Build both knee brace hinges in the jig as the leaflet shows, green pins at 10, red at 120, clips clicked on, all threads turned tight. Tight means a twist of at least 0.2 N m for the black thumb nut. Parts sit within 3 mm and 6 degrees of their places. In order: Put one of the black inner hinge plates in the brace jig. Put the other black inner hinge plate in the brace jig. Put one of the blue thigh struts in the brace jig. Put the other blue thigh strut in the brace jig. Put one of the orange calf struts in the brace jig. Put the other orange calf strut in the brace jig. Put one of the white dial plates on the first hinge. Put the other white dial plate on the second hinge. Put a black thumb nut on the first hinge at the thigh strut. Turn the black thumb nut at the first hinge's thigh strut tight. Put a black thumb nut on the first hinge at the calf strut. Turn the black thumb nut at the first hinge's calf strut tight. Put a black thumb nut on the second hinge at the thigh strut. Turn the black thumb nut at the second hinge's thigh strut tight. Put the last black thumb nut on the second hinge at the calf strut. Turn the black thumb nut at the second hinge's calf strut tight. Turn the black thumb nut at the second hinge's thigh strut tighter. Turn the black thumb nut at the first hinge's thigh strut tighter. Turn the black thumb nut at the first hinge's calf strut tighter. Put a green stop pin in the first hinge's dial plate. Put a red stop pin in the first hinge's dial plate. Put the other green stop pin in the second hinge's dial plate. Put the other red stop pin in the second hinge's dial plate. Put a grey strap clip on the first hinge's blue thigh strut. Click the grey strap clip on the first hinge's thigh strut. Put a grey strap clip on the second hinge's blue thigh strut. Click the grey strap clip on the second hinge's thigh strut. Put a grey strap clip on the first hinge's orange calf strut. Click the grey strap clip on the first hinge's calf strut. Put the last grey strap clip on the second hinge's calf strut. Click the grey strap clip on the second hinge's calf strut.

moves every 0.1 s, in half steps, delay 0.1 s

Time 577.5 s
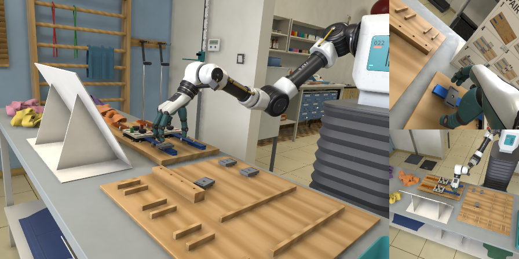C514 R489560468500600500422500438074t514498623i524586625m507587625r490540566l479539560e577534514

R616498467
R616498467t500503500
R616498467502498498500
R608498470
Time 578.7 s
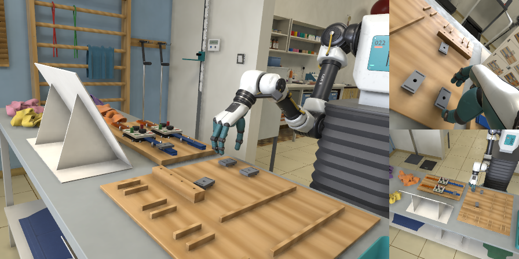C514 R530564456500600500423500437060t515509624i524584625m507585625r490540566l479539560e611551505

hold
R502512500
R502528500498498500500
R504536499
R502532500
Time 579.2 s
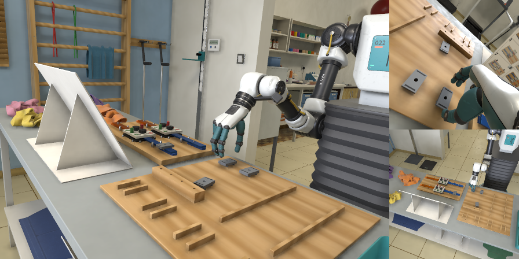C514 R531567456500600500423500436060t515509624i524584625m507585625r490540566l479539560e612552507

R502526502
R502520502
R502510500
hold
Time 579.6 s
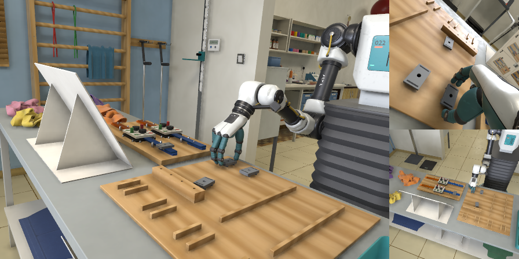C514 R531572456500600499423500436060t515509624i524584625m507585625r490540566l479539560e613552508

hold
Rt500505500i500495500m500495500
hold
Rt500505500i500495500m500495500
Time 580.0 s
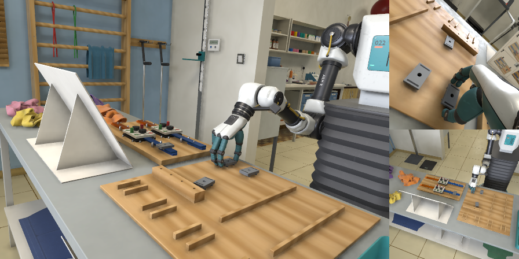C514 R530573456500600499423500436055t515511624i524581625m507582625r490540566l479539560e613552508

Rt500504500i500495500m500495500
Rt500504500i500495500m500495500
Rt500499500i500495500m500495500
Rt500503500i500499500m500499500
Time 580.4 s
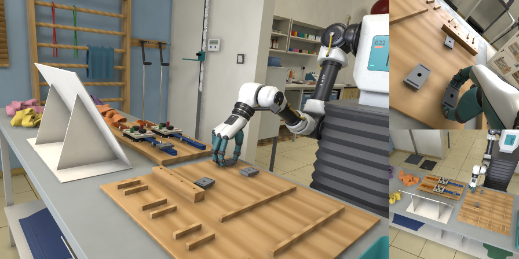C514 R530573456500600499423500436048t515514624i524577626m507577625r490540566l479539560e613552508

Rt501510499i500498499m499498499r500500498l500500498
Rt501517498i499496499m499496499r500500497
Ri499494499m500494498l501500497
Rt501515498i499491499m500492498r500500497
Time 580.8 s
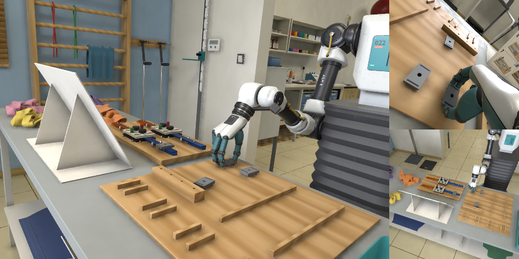C514 R531573456500600499423500436046t515516624i523577625m506577625r490540564l479539557e613552508

Rr500500497l501500498
R504496499r500500497l500500498
R504490499r500500497l500500498
R502480500
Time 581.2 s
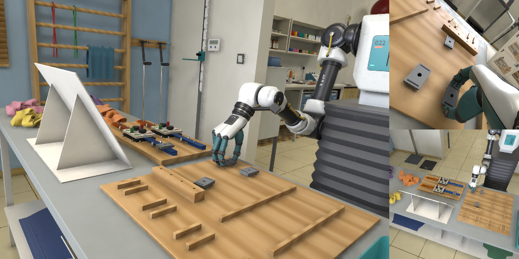C514 R531573456500600499423500436045t515516624i523576625m506576625r491540561l479539555e613552508

R502454500t500515498r500501497l500501498
R502434500
R502444500
Rr499501499l500501498
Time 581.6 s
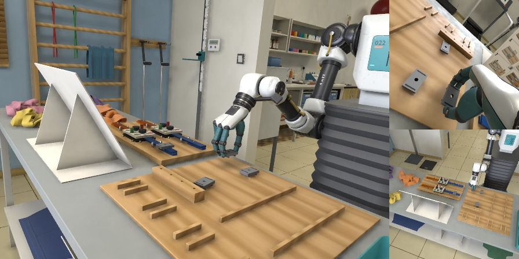C514 R531564456500600499423499436045t515516625i523576625m506576625r491541558l479540553e611551506

R502494500
hold
Rr500501499
R496490509
R483478528
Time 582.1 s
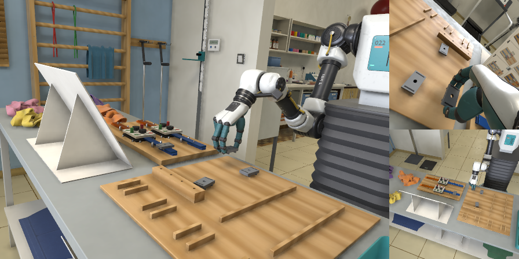C514 R531563456500600499423500436045t515516625i523576625m506576625r490542557l478541551e610551506

R461474552
R443484576
R431494590502502500500
R428498594
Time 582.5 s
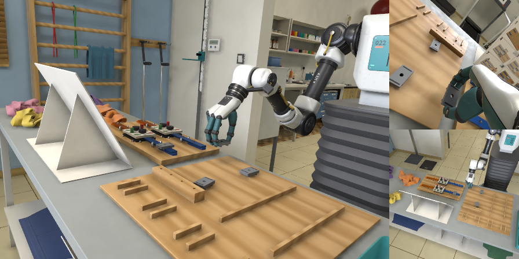C514 R523560465500600499423500436045t515516625i523576625m506576625r490542556l478541551e601550517

R429494592
R435494587
R449502568
R471516540
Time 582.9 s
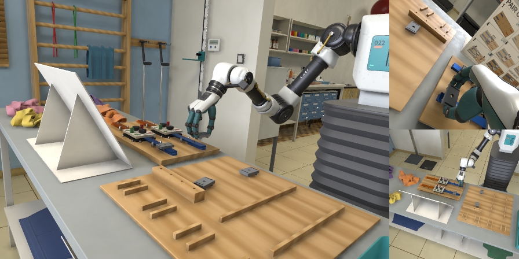C514 R507560485500600500423501437045t514516625i523576625m506576625r490542556l478541551e586541544

R490520514
R500510502500502502500
R502500500
hold
